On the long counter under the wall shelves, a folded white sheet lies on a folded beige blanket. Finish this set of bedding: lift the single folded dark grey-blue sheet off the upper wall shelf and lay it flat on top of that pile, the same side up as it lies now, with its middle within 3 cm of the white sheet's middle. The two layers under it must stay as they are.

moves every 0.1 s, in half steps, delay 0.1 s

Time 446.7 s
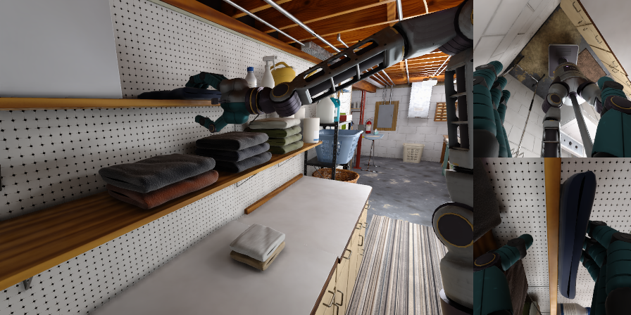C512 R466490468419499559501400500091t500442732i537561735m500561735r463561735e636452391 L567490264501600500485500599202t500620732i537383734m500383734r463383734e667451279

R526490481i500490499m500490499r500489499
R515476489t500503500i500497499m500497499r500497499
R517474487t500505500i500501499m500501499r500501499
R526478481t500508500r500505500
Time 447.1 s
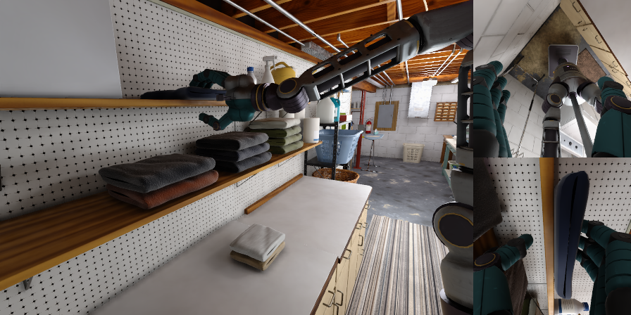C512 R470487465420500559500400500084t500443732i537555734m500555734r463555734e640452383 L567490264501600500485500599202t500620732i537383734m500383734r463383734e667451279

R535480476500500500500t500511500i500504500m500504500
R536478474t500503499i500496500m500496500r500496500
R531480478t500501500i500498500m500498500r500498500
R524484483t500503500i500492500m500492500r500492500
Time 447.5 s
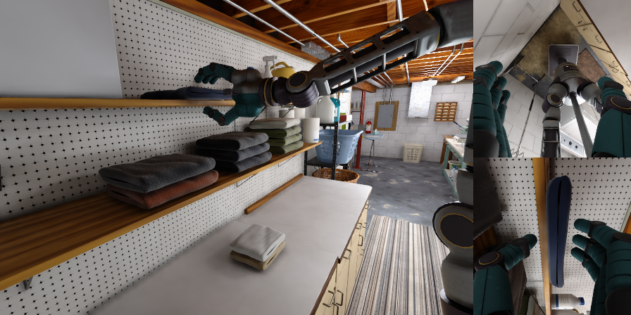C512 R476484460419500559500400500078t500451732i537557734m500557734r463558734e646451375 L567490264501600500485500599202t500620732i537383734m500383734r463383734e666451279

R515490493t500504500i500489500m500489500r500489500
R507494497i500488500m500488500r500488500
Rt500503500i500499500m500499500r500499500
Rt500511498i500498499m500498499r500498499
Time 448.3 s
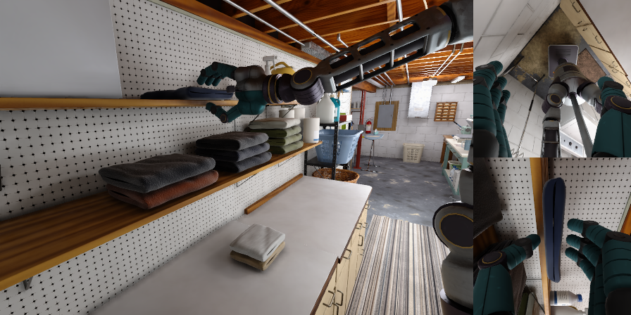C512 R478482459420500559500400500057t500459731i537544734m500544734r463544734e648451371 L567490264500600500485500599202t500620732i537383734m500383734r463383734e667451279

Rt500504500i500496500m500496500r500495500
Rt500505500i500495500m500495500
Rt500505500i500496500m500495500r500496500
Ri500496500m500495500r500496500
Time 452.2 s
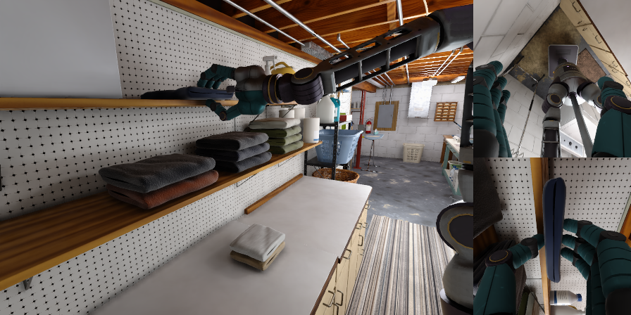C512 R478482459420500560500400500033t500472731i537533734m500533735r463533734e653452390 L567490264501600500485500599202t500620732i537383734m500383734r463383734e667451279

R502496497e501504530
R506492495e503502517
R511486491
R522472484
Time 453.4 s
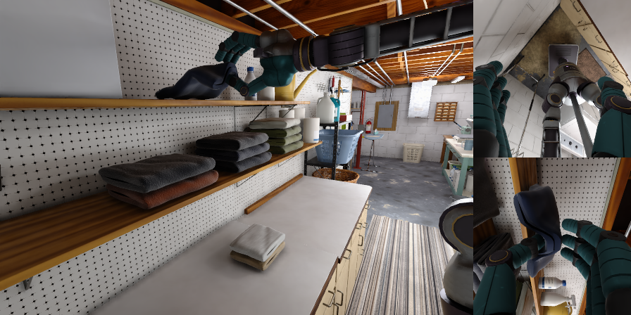C512 R498461444419503559498400502033t500472731i537533734m500533735r463533734e676455371 L567490264501600500485500599202t500620732i537383734m500383734r463383734e666451279

R579424448
R573430454498500496500
R564438459
R545454471
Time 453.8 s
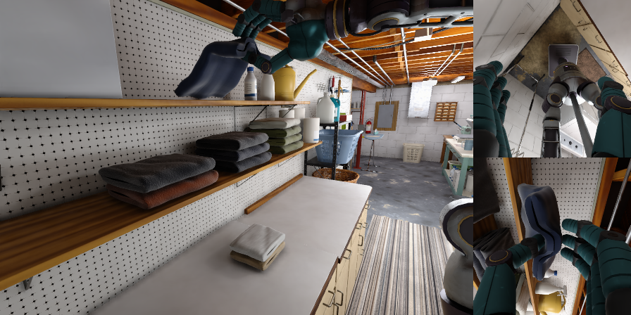C512 R513447432419506559495400503033t500472731i537533734m500533735r463533734e691460370 L567490264501600500485500599202t500620732i537383734m500383734r463383734e666451278

R528468481500502500500
R511484491
R504492498
hold
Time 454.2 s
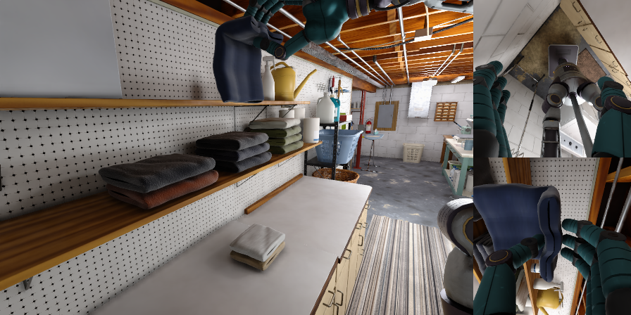C512 R519441427419508559494400504033t500472731i537533734m500533735r463533734e696462374 L567490264501600500485500599202t500620732i537383734m500383734r463383734e666451278

hold
hold
hold
hold
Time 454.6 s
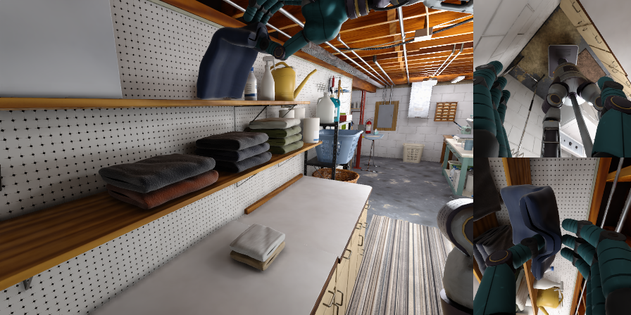C512 R519441428420507559494400504033t500472731i537533734m500533735r463533734e696462374 L567490264500600500485500599202t500620732i537383734m500383734r463383734e666451278

R504494501
hold
hold
hold
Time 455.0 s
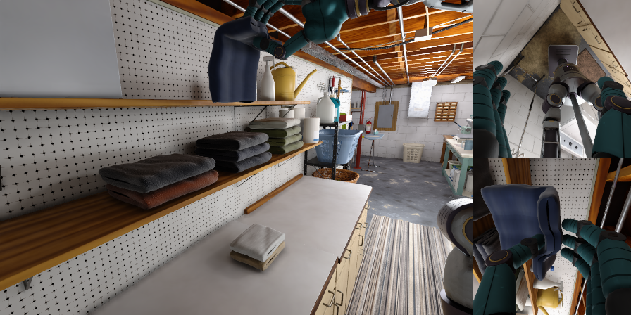C512 R519441428420507559494400504033t500472731i537533734m500533735r463533734e696462374 L567490264500600500485500599202t500620732i537383734m500383734r463383734e666451278

R508506506
R513518509498500499500e507504493
R520542517496500495500e517508497
R528560523495500494500e523510506
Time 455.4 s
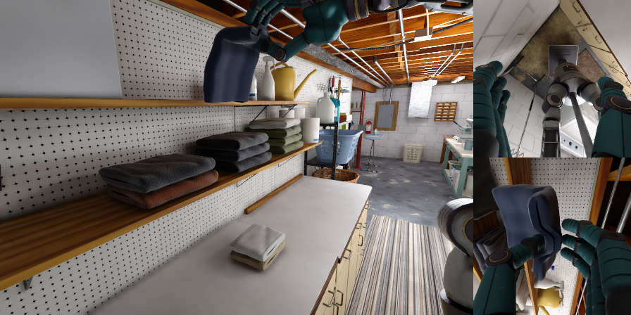C512 R520443429420508559493400505033t500472731i537533734m500533735r463533734e697462374 L567490264500600500485500599202t500620732i537383734m500383734r463383734e666451278

R532580531493500490500e528514513
R538590537491502489500e529516514
R538598540490502486500e528516520
R536598538490502486500e525514520
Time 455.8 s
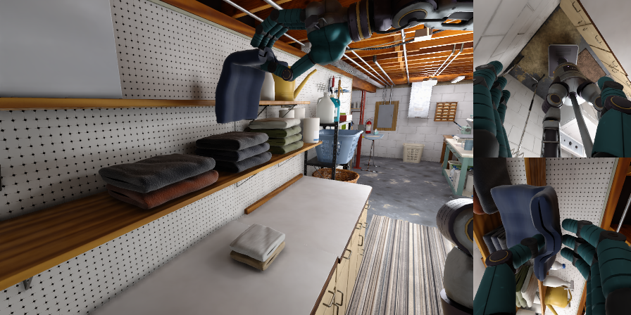C512 R525459434420516558487401510033t500472731i537533734m500533735r463533734e703465375 L567490264501600500485500599202t500620732i537383734m500383734r463383734e666451278

R534596539490502486500e520512520
R531598542490502486500e514510518
R526596546492502487500e510506514
R522596548491502489500e505502513
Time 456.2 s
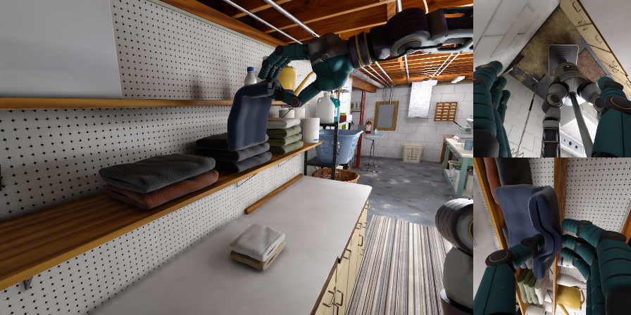C512 R532480443422526557479404515033t500472731i537533734m500533735r463533734e708469379 L567490264501600500485500599202t500620732i537383734m500383734r463383734e666451278

R522596548493502490500e500500510
R522598548493502490500e497498508
R522598548493502490500t500516494i500490497m500488496e493496507
R521596550493502490500e487492505
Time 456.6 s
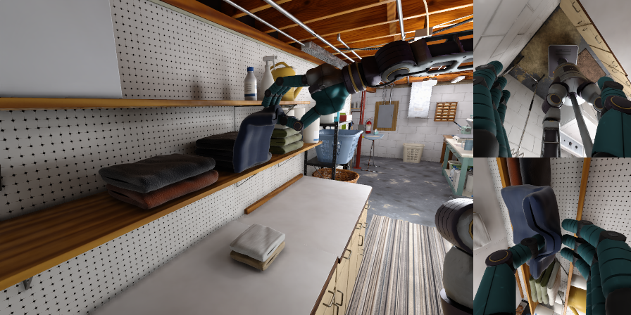C512 R536501452424534556472406521033t500472731i537533734m500533735r463533734e709469381 L567490264500600500485500599202t500620732i537383734m500383734r463383734e666451278

R519596548493500490500e480490500
R518596550494500491500e471484496
R518598550494502491500e461478492
R517596552496502492500e449472485
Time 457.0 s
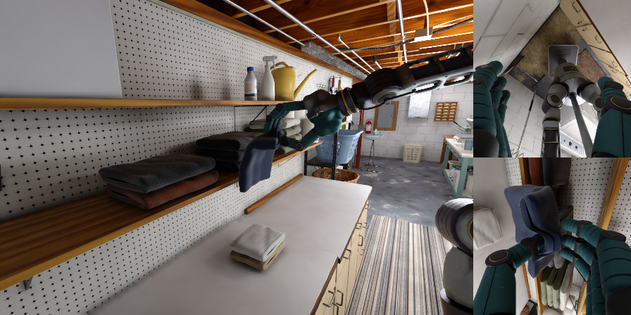C512 R539522462426542553466409525033t500472731i537533734m500532734r463533734e706467381 L567490264500600500485500599202t500620732i537383734m500383734r463383734e666451278

R517588549496502492500e443472486
R515582545497502493500e452478512
R512570541498502496500e472490549
R509562536e490504579
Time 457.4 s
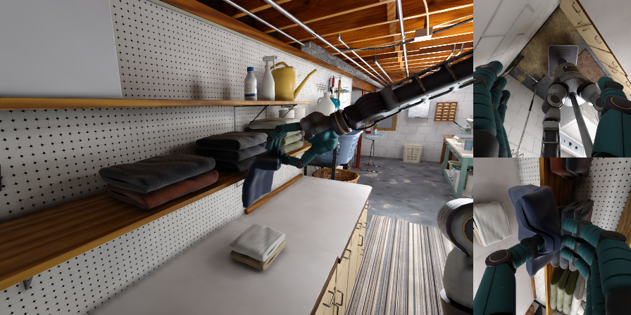C512 R541541473429547552462412528033t500472731i537532734m500532734r463533734e696462381 L567490264500600500485500599202t500620732i537383734m500383734r463383734e667451279

R506554536e501514592
R503550534e500520596
R500548534e500524599
R498542533e498526595
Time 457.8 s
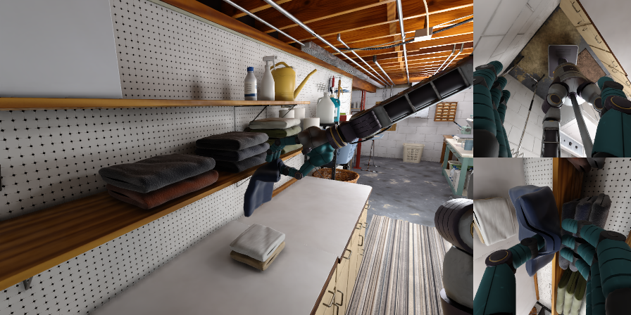C512 R542555480429549551461413529033t500472731i537532734m500532734r463533734e696464399 L567490265500600500485500599202t500620732i537383734m500383734r463383734e666451278

R497542532503502502500e493526589
R497542535505502503500e490530586
R496544536504502505500e489534588
R495546538504502505500e486536588
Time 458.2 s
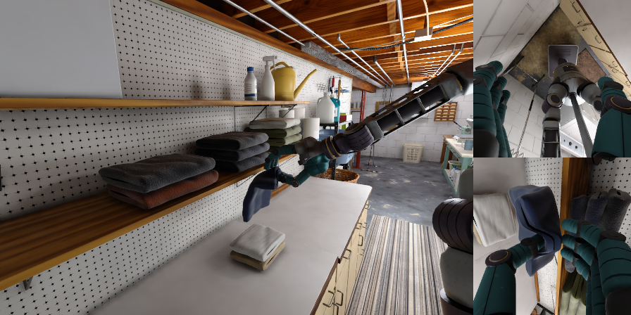C512 R541566488429547552462412528033t500472731i537532734m500532734r463533734e696470417 L567490264500600500485500599202t500620732i537383734m500383734r463383734e666451278

R493546537505502506500e483536586
R490542535507502507500e482540583
R485536531506502509500e481544582
R483534530506502509500e480546579
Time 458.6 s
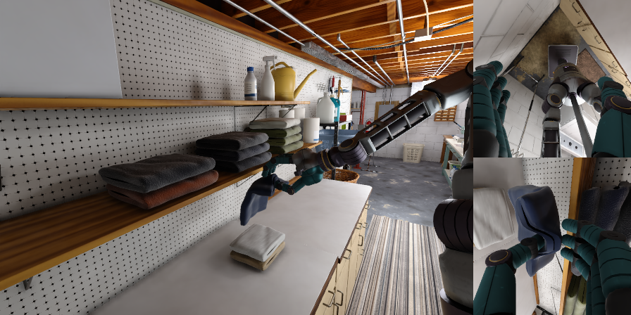C512 R539577496427543553465410525033t500472731i537532734m500532734r463533734e694478435 L567490265500600500485500599202t500620732i537383734m500383734r463383734e667451278

R483532530507502510500e479552581
R482530529509502511500e479560584
R477528528509500511500e479568584
R476528527508500513500e481576582
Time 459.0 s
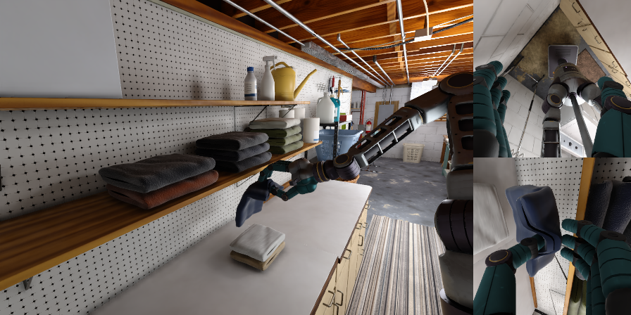C512 R535585502425535556472406521033t500472731i537532734m500532734r463533734e690489452 L567490264500600500485500599202t500620732i537383734m500383734r463383734e667451278

R473530527510502514500e480590586
R471538531511502515500e480614594
R468546534513502517500e477632594
R468560534512500518500e465624583
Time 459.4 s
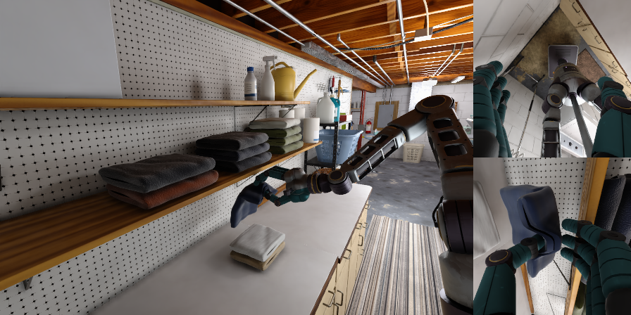C512 R529593508422524558480403514033t500472731i537532734m500532734r463533734e687508470 L567490264500600500485500599202t500620732i537383734m500383734r463383734e667451278

R471576531512500518500e441606571
R478588521510500517500e434600561
R491594509508502513500e455616552
R508592496506502509500e485618538
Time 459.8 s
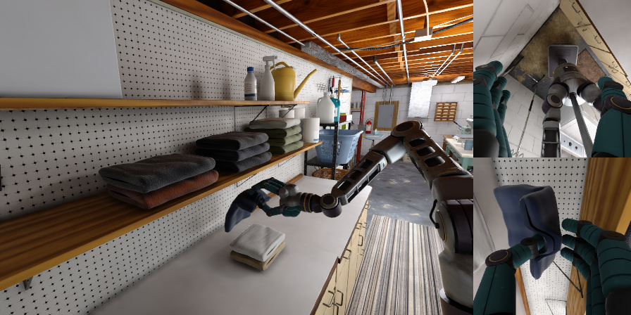C512 R522609514420509559492400506033t500472731i537532734m500532734r463533734e678533486 L567490265500600500485500599202t500620732i537383734m500383734r463383734e667451278

R529580484e508596520
R544564470
R558550460497500498500
R561544455498500496500
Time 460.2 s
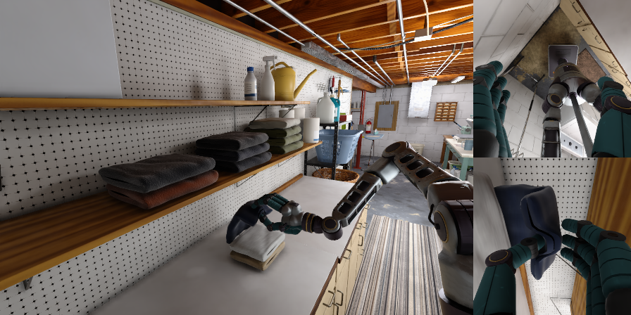C512 R526627512420504559497400503033t500472731i537532734m500532734r463533734e678553491 L567490265500600500485500599202t500620732i537383734m500383734r463383734e666451278

R560544457498500496500
R554546462
R548548468
R545548471
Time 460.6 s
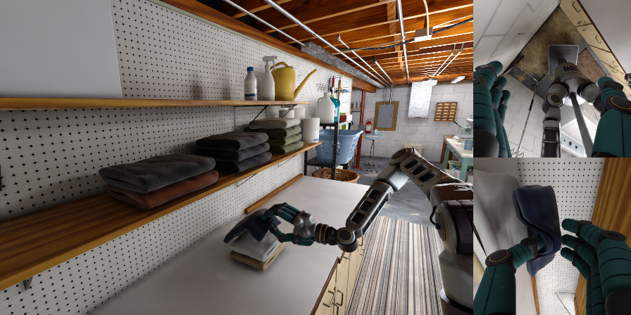C512 R537636503420507559494400504033t500472731i537532734m500532734r463533734e686560489 L567490264501600500485500599202t500620732i537383734m500383734r463383734e666451278

R544548473e522546494
R543544471e522542494
R536540474
R530534479
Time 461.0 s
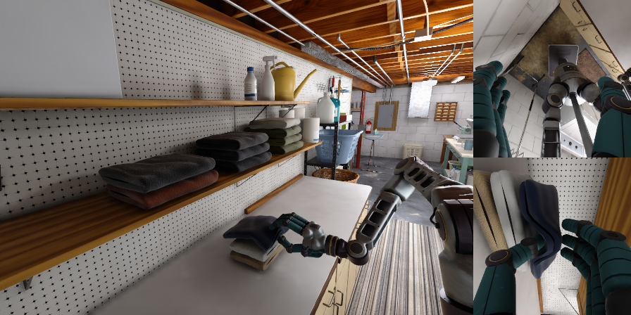C512 R546646497420506559495400504033t500472731i537532734m500532734r463533734e691570488 L567490265501600500485500599202t500620732i537383734m500383734r463383734e666451278

R520520485
R514512490
hold
hold
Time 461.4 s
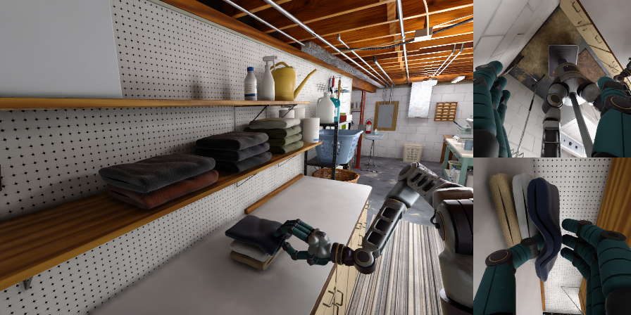C512 R550652493420506559495400504033t500472731i537532734m500532734r463533734e694576486 L567490264500600500485500599202t500620732i537383734m500383734r463383734e666451278

hold
hold
hold
R501496498
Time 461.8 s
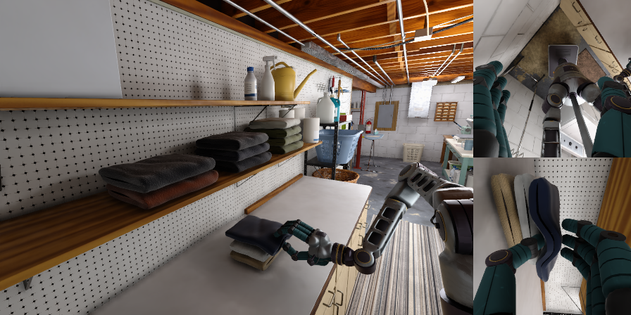C512 R550653493420507559495400504033t500472731i537532734m500532734r463533734e694576486 L567490264500600500485500599202t500620732i537383734m500383734r463383734e666451278

hold
hold
R501496498t500510497i500494498m500493498r500493498
Rt500502500i500499500m500499500r500499500
Rt500499500i500501500m500501500r500501500
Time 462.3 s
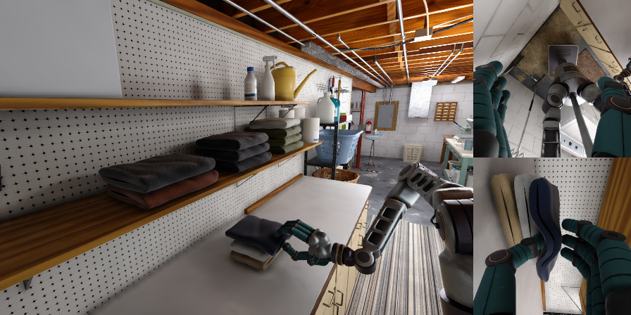C512 R550653493420507559494400504033t500471731i537533734m500532734r463533734e694576486 L567490264500600500485500599202t500620732i537383734m500383734r463383734e666451278

Rt500499500i500502500m500502500r500502500
Rt500498500i500502500m500502500r500502500
R501496498t500498500i500503500m500503500r500503500
Rt500490500i500507500m500506500r500506500
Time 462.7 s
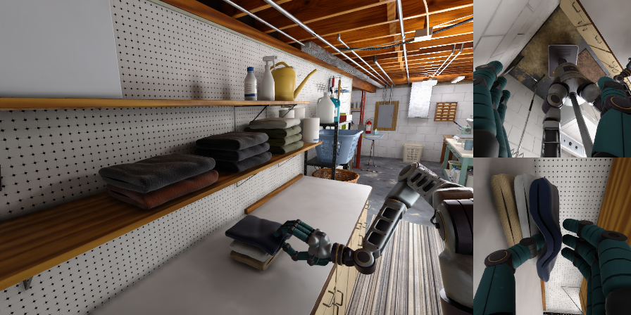C512 R550653493420507559494400504038t500469732i537535734m500535735r463535734e694576486 L567490264500600500485500599202t500620732i537383734m500383734r463383734e666451278

Rt500489500i500506500m500505500r500505500
Ri500503500m500502500r500502500
Rt500496500i500499500
R505496496t500496500i500502500m500503500r500503500
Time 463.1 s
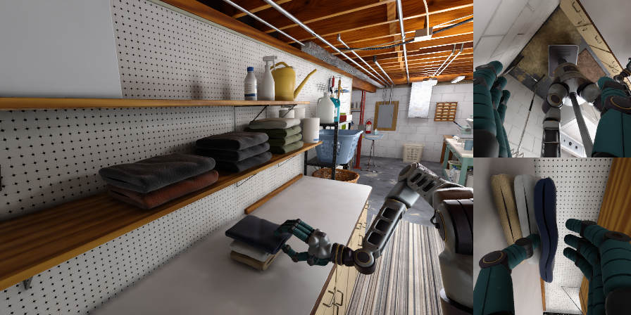C512 R550653493420507559495400504053t500459732i537540734m500539735r463539735e694576486 L567490264500600500485500599202t500620732i537383734m500383734r463383734e666451278

R510496493t500491500i500508500m500509500r500508500
R519496487t500489500i500510500m500511500r500511500
R532494476i500508500
R546494467500500500500
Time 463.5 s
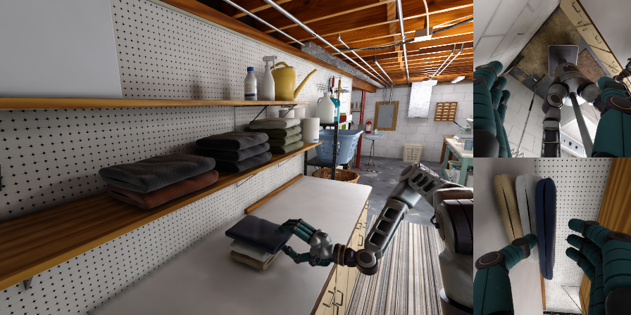C512 R552653492420507559494400504069t500450732i537548735m500548735r463547735e696576486 L567490265500600500485500599202t500620732i537383734m500383734r463383734e666451278

R558496458e537498482
R564498455e544502477
R568500450e547504475
R563500454e546506474
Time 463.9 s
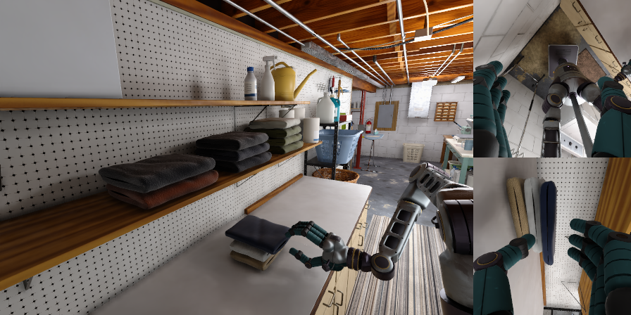C512 R564652483420507560494400504075t500447732i537550735m500550735r463550735e703575482 L567490264501600500485500599202t500620732i537383734m500383734r463383734e666451278

R547500465
R530498479
R514498490
hold
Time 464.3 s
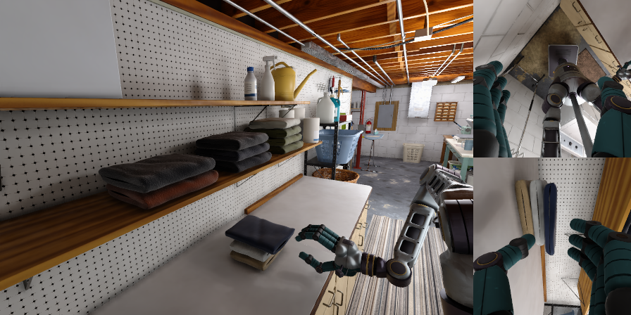C512 R572653477420507560494400504075t500447732i537550735m500550735r463550735e711576477 L567490264500600500485500599202t500620732i537383734m500383734r463383734e666451278

hold
hold
hold
hold
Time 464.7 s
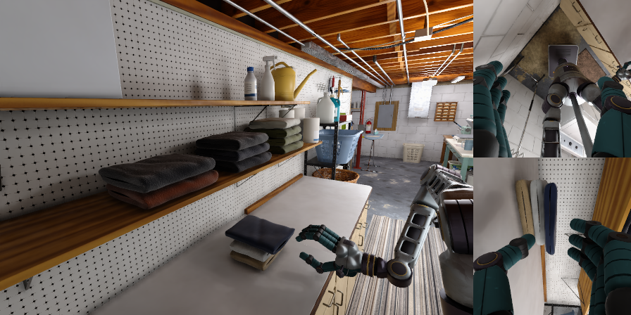C512 R572653477420507559495400504075t500447732i537550735m500550735r463550735e711576477 L567490265500600500485500599202t500620732i537383734m500383734r463383734e666451278

hold
hold
hold
hold
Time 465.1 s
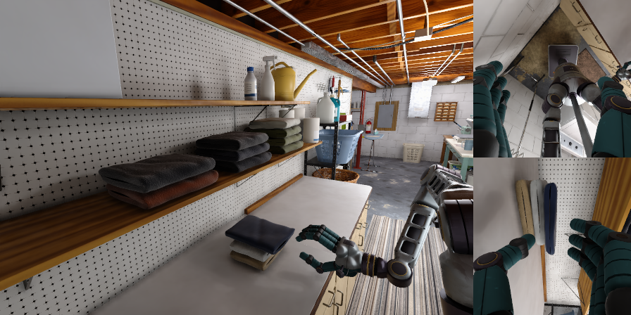C512 R572653477420507559495400504075t500447732i537550735m500550735r463550735e711576477 L567490265500600500485500599202t500620732i537383734m500383734r463383734e666451278

done
